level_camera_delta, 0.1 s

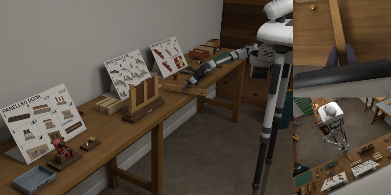R 280 881 2163, -58 77 26, 40 -1 92, 22. Base. Camera 931, 0 41 91, 100 0 0

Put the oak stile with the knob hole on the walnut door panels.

R499473487500498500478
